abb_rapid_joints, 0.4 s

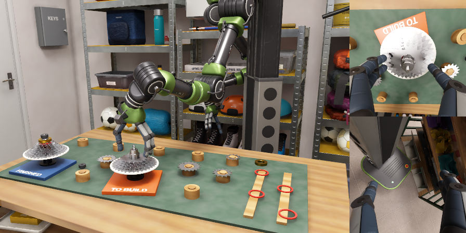R joints 2 -48 121 0 -100 -62, 92 -142 844, -4 56 -82, 63 66 42, 126, tips 0 -75 146, 12 74 147, -12 74 147. L joints 50 30 79 40 -100 109, 499 612 1017, -1 0 -100, 85 -53 -1, 87, tips 0 52 146, 12 -52 147, -12 -52 147. Torso joints 728. Base. Camera 427 1541 1352, -6 -97 -24, -100 7 -2
T_ROB_R: MoveAbsJ [2.1,-47.9,121.5,-0.2,-99.5,-61.8], vmax, fine, tool0;
T_ROB_R: g_MoveTo 126.1;
T_ROB_R: Set_thumb [0.0,-74.9,145.6];
T_ROB_R: Set_index [11.5,73.7,146.7];
T_ROB_R: Set_middle [-11.5,73.7,146.7];
T_ROB_L: MoveAbsJ [49.8,30.2,79.1,39.6,-99.6,108.7], vmax, fine, tool0;
T_ROB_L: g_MoveTo 86.7;
T_ROB_L: Set_thumb [0.0,52.2,145.5];
T_ROB_L: Set_index [11.5,-51.6,146.7];
T_ROB_L: Set_middle [-11.5,-51.5,146.7];
Set_torso [727.6];
Set_base [0.0,0.0,0.0];

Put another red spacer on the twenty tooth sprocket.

T_ROB_R: Set_index [11.5,73.6,146.8];
T_ROB_R: Set_middle [-11.5,73.6,146.8];
T_ROB_L: MoveAbsJ [57.2,27.9,91.4,41.9,-107.6,111.6], vmax, fine, tool0;
T_ROB_L: g_MoveTo 63.2;
T_ROB_L: Set_thumb [0.0,40.3,145.5];
T_ROB_L: Set_index [11.5,-39.6,146.7];
T_ROB_L: Set_middle [-11.5,-39.5,146.7];
Set_base [-0.1,0.1,0.0];
